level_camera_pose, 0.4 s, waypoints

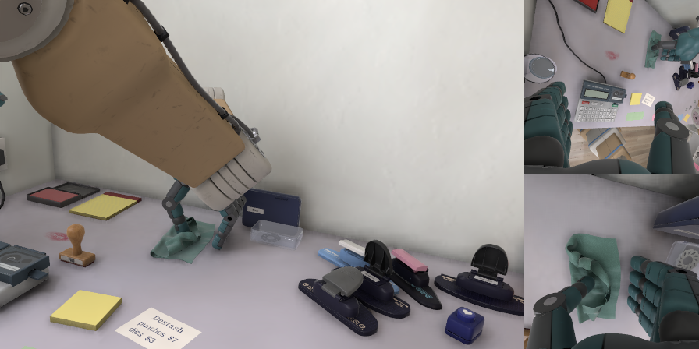R -102 397 877, 1 100 1, 99 -1 -16, 64, tips 0 -46 180, 43 44 183, 14 44 183, -14 44 183, -43 44 183. L -528 157 736, 42 90 4, 91 -42 -2, 156, tips 0 97 180, 43 -93 183, 14 -93 183, -14 -93 183, -43 -93 183. Camera 426, 2 29 96, 100 -7 0
R475599469501600501599499484064t500500500i500500500m500500500r500500500l500500500 L368539434542590504591458498156t500500500i500500500m500500500r500500500l500500500

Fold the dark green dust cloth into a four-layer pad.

R472592469503600500595497470028t500519500i500480500m500480500r500480500l500480500
